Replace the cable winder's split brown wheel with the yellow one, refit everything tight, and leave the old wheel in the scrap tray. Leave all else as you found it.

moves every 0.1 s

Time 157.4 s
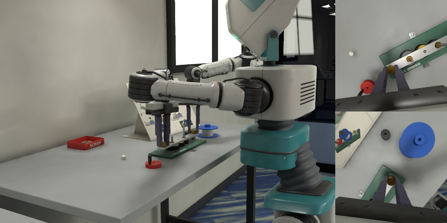C509 R528592654500600500599500488024e594515687 L494592598500600500577500564024e481528524

R500500499500550500500e500489496 L499500500500550500500
R500500500500535500500 L499500500500535500500
R501500500500516500500 L500500500500516500500
hold
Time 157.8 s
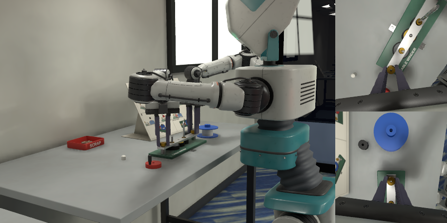C509 R527592654500600500577500436025e594512686 L494592598501600500599500512025e481528524

hold
R501500500500502500515 L500500499500502500515
hold
hold
hold
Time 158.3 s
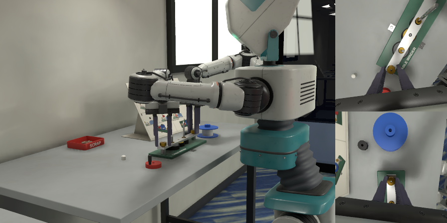C509 R527592654500600500576501435025e594512686 L494592598500600499599500510040e481528524

L500500500
hold
R499500500500499500500 L500500501500498500500
R499500500500481500500 L500500501500481500500
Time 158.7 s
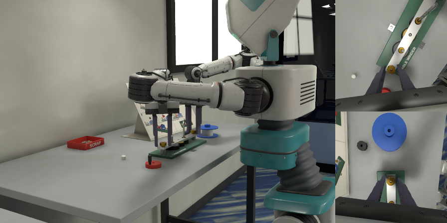C509 R528592654500600500576500434040e594512686 L494592598500600500599500510040e481528524

R500500500500459500500 L500500500500460500500
R500500500500448500500 L500499500500448500500
R500500500500446500500 L500499500500446500500e501493500
R500499500500446500500 L500500500500446500500
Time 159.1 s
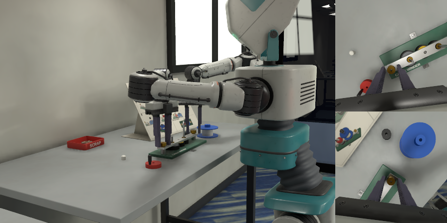C509 R528592654500600500600500500040e595515687 L494592598501600500569500573040e481527524

R500499500500447500500 L500500500500445500500
R500493500500464500500 L500500500500445500500
R500485500500485500540 L500499500500447500500
R503480506500491500540 L500493500500464500500
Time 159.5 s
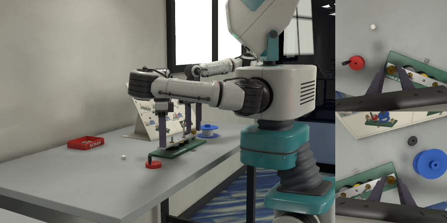C509 R528589654500600500586500552040e595516688 L494592598500600500493500600040e481526524

R508480514500487500540 L500486499500486500500
R512484521500484500540 L499484495500493500500
R515489524500482500540 L497484488500490500536
R516493526500482500540 L495488480500487500500
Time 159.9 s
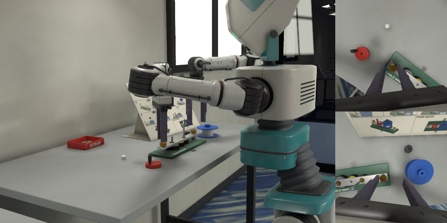C509 R532582661500600500574500568079e602515691 L493586597500600500475500597040e482523521

R516496527500482500540 L494494475500484500500e503495474
R516499527500482499527 L493499473500483500500
R516501527501482499500e520503506 L493502472500484500500
R516503527501482500500e522504506 L493505472499484500500
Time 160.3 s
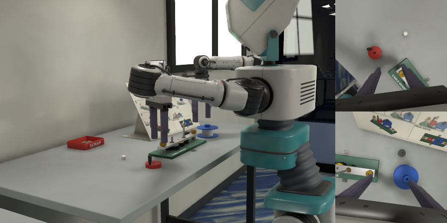C509 R540581674500600500549500587124e612517694 L490584584500600501450499587076e483523509

R516505527500481500500e521506506 L494507472499483500500
R514510524500482500500 L494509473500483500500
R512515520500483500500 L493512474500483500500
R507518513501488500500 L494516477499483499500
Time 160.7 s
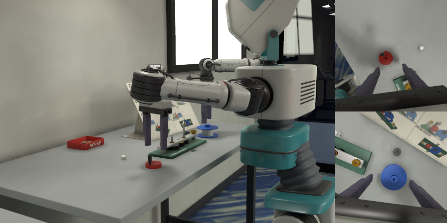C509 R546585685499600499523501597124e621521697 L487588572500600501429499571076e486526496

R503518505 L495518480499484500500
R500512501500499499500 L496519485500486500500
R500504500 L498517492500489500500
R500501500500500500500 L499511497500493500500
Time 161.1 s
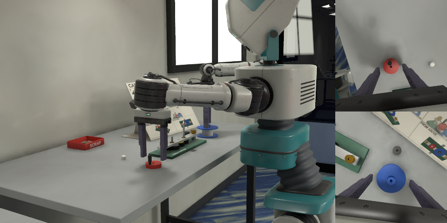C509 R547590686500600500519500598124e621523697 L486595566500600501416500555076e488530490

hold
hold
R500507500
R500514500
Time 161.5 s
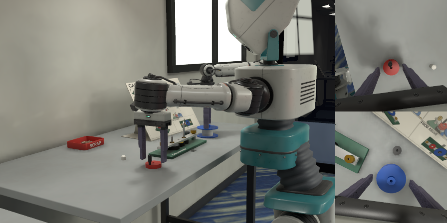C509 R547591686500600500519500598124e621524697 L486597565500600500414500552076e489530490

R500522500
R500525500
R500521500
R500514500
